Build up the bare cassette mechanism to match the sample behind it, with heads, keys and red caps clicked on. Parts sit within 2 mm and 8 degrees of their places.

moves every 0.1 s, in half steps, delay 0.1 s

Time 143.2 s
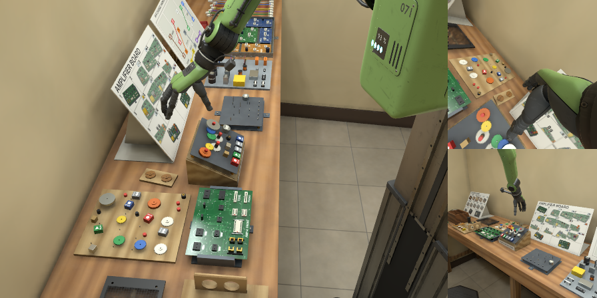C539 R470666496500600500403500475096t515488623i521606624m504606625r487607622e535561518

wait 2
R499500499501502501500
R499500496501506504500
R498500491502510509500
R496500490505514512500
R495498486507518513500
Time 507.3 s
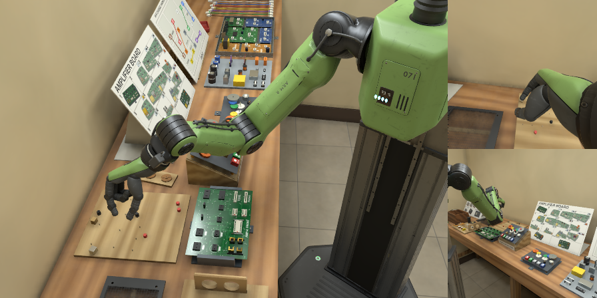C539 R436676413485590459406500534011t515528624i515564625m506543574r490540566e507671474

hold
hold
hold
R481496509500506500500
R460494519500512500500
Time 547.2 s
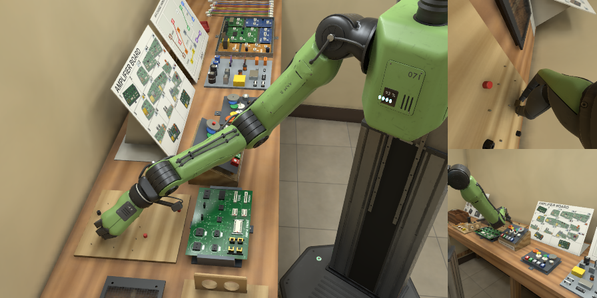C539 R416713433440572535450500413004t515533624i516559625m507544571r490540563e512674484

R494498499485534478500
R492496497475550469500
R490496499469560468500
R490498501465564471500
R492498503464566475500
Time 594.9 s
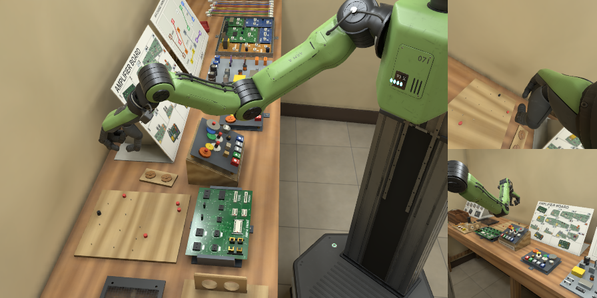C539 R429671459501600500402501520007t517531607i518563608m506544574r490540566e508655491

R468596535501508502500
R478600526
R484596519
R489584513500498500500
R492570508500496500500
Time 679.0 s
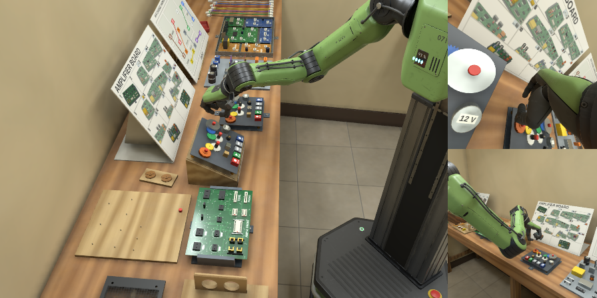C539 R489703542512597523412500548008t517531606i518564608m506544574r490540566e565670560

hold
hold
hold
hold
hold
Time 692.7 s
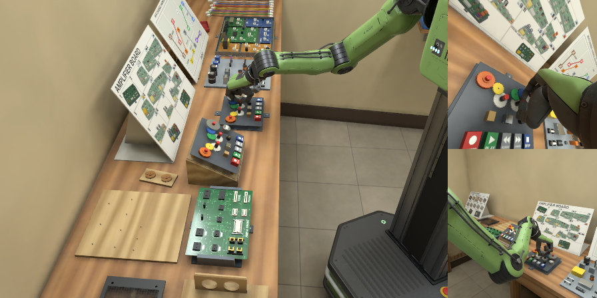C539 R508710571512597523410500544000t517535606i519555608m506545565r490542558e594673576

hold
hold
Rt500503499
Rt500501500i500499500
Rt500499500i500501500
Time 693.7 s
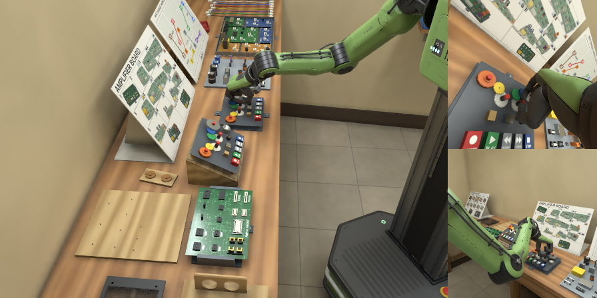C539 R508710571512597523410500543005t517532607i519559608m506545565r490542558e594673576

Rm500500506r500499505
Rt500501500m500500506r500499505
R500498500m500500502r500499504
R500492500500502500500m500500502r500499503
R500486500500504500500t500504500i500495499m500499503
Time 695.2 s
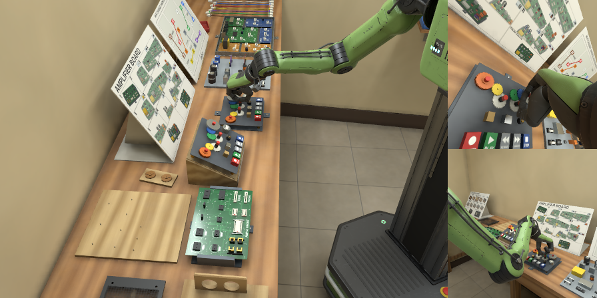C539 R508709571511597523410500544000t517539606i519552608m506543574r490540566e594672577

R505522504t501502498i501496498m500500499r500500499
R505524504500496497500t501505497i501494497m500500497r500500497
R507526503500496497500t501507497i501493497
R508528504m500500497r500500497
Rm500500497r500500497
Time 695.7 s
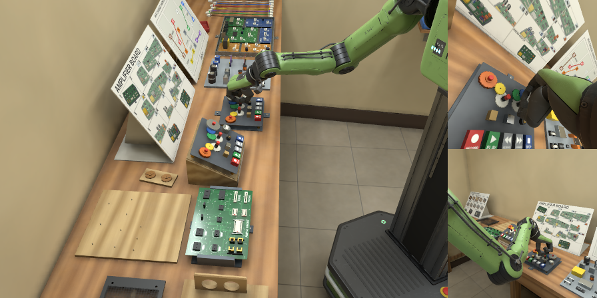C539 R508710570509597524409499541000t517540604i520551605m506543572r490540563e594673577

Rm500500497
Rm500500497r500500497
Rm500500497r500501497
Rm500500497
Rm500500497r500501498
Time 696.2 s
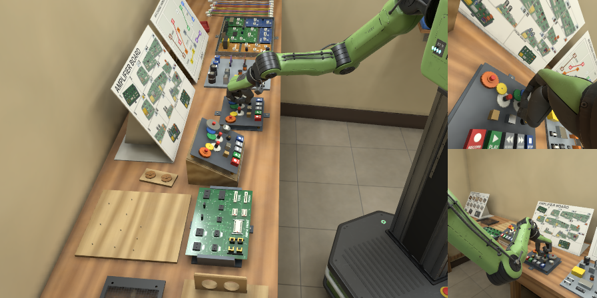C539 R508710569509597523409499541000t517540604i520551605m507543567r490541559e595673576

Rm500500497r500501498
Rm500501498
R508528511500500497500m500501498r500501499
R508530511m500501499r500501499
R508532511499498496500m500501499
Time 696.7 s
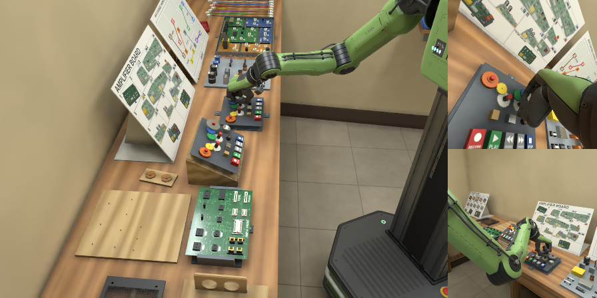C539 R508710569509597523409498540000t517540604i520551605m507544563r490542556e595673577

R508536511
hold
R509536513
hold
hold
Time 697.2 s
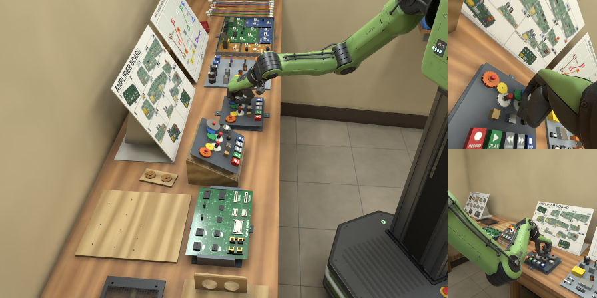C539 R508711569508597524408498539000t517540603i520551605m507545563r490543555e595673577

R508530514501502494500
R508526514
R507520513501504494500
R507516513
R504512512500504497500
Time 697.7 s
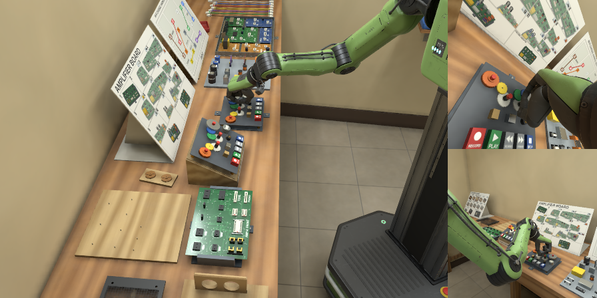C539 R508710570509597524408499540000t517540604i520551605m507545563r490543555e595673577

R504506512500506497500
R503504510
R501500509499504498500
R502496506500504500500
R502494506500504500500
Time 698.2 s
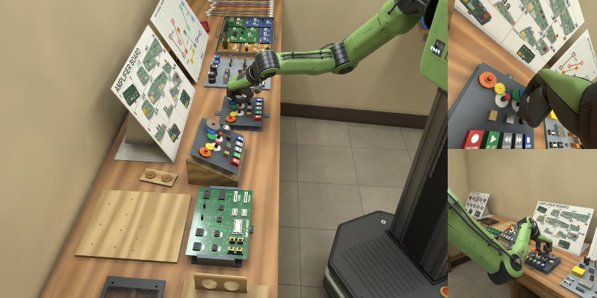C539 R508710570511597523410499543000t517540605i520550606m507545562r490543555e594673577

R501494502
R500496500500502500500
R500500500500500500500
hold
hold
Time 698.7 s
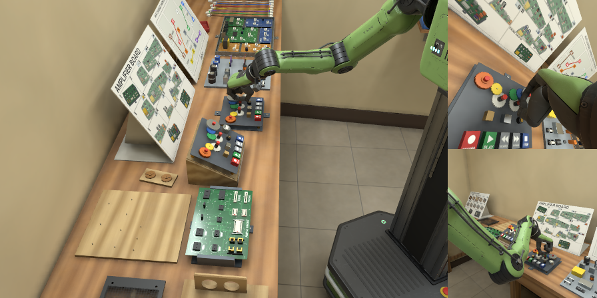C539 R509709571511597523411499545000t517540606i520550607m507545562r490543555e594672577

R502516499500496500500
R503528498499494498500t501503499i500497499m500501498r500501499
R503512498499500498500t501501500i500499500m500500501r500500501
R501496502500506497500t501504499i500496499m500499503r500499503
R500486503500508497500t501507497i501493497r500499502
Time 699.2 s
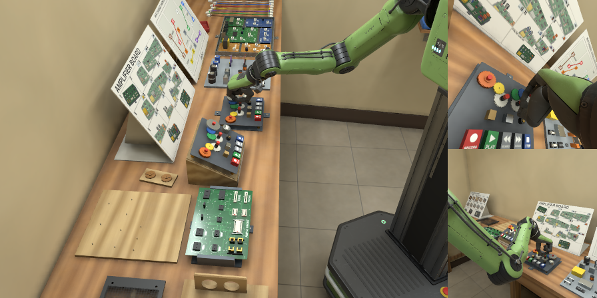C539 R509709570510597523410499544000t517540605i519551606m507545562r490543556e594673576

R501478502500508500500t501507497i501494497m500500501
R505466496500508500500t501498507i498504508m500500502r500499502
R504456492500508500500t497472520i495531520m500499505r500499505
R504442482498510501500t497452517i494552516m500497507r500498507
R508436474494516505500t498454509m500499507r500499507
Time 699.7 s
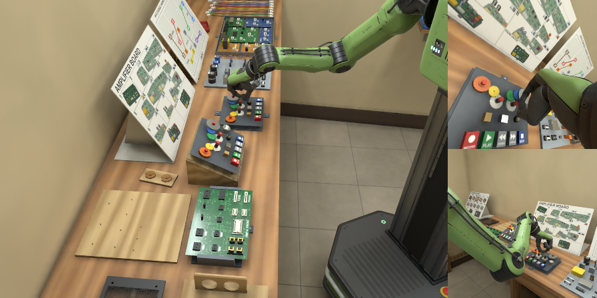C539 R509703570512597522413500549001t517535615i517558618m507544566r490541559e591671576

R512442469489524508500i501526497m500500505
R514458468485528511500t501489498i502509498
R515474467484528512500
R516486464482524513500
R516496461483516515500
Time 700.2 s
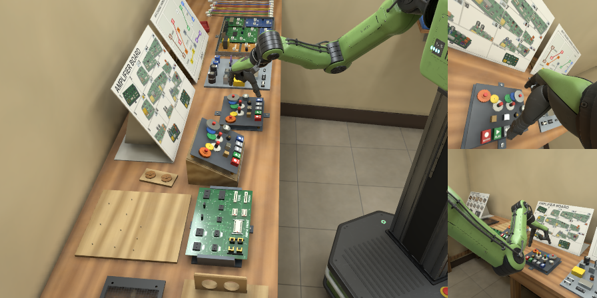C539 R512691562508599510424500565071t515489623i515606624m507543574r490540566e588671574

R516500461487506512500
R514502468493498507500
R509502479497492502500
hold
R499502496
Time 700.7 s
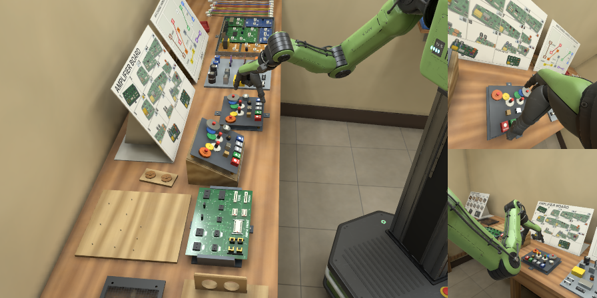C539 R515690554500600500427500569071t515488623i515606624m507543574r490540566e591674572

hold
hold
B499500500
B491500500
B476500500
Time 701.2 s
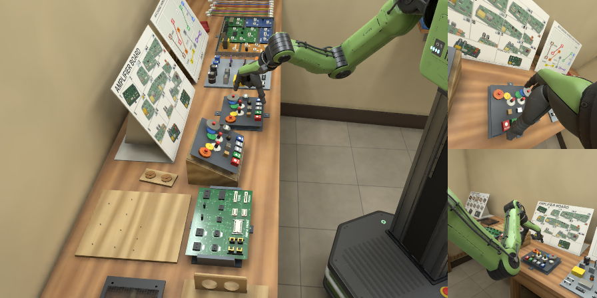C539 R515691553500600500427500568071t515488623i515606624m507543574r490540566e592674572

B460500503
B449499507
B446499507
B451499506
B462499504
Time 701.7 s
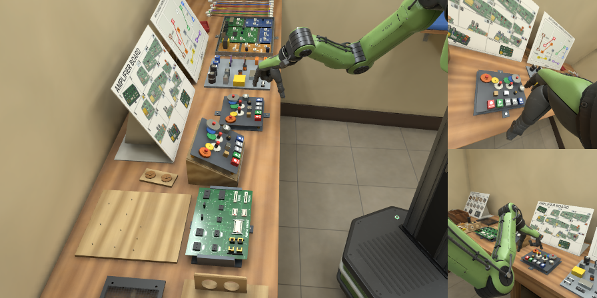C539 R534690561500600500427500569071t515488623i515606624m507543574r490540566e610674579

B479499504
hold
hold
hold
hold
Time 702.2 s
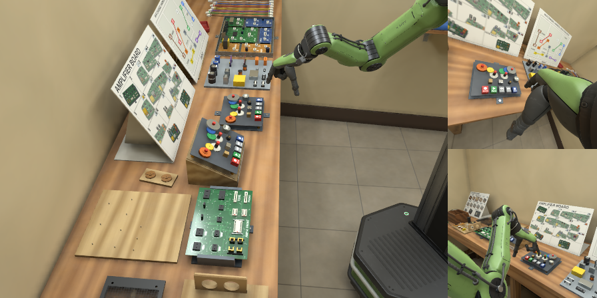C539 R543691563500600500426500568071t515488623i515606624m507543574r490540566e619674582

hold
hold
hold
hold
hold
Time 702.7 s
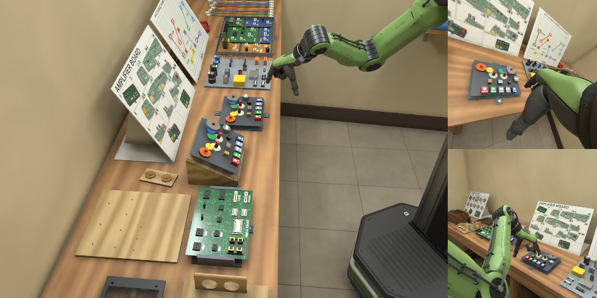C539 R543691564500600500427500568071t515488623i515606624m507543574r490540566e619674582

B500500500
hold
hold
hold
hold
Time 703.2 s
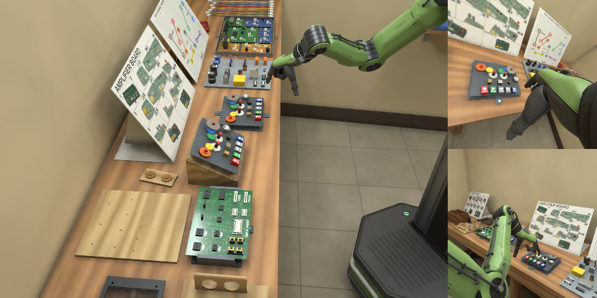C539 R543691564500600500427500568071t515488623i515606624m507543574r490540566e619674582

hold
hold
hold
hold
hold
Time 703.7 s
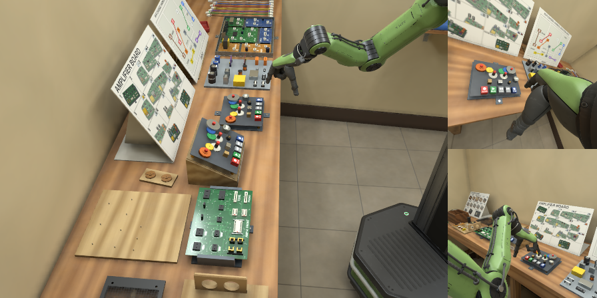C539 R543691564500600500427500568071t515488623i515606624m507543574r490540566e619674582

done
